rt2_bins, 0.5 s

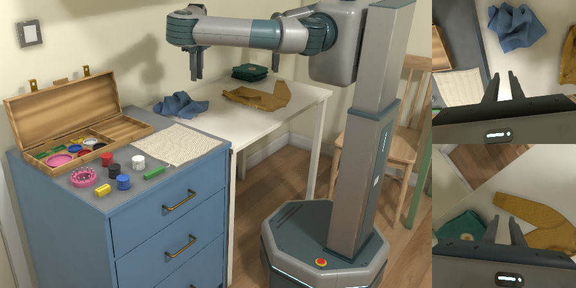R 553 -368 847, 0 0 -100, -74 67 0, 29. L 538 287 972, 0 1 -100, 0 -100 -1, 26. Base. Camera -596 1575 1548, 55 -69 -46, -78 -63 1

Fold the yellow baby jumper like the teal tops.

0 124 92 108 128 129 92 203 128 128 128 128 128 128 204 128 128 128
